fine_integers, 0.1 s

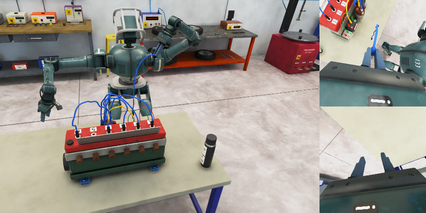R 421 -559 131, -11 -32 -94, 94 -34 0, 46. L 371 133 493, 16 -52 -84, -96 -28 -1, 11. Base. Camera 1638 -153 954, -81 21 -54, 22 97 5
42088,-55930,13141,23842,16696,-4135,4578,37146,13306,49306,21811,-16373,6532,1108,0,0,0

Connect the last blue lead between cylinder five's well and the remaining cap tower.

42096,-55932,13144,23839,16692,-4125,4578,37144,13309,49323,21799,-16363,6550,0,147,-146,35
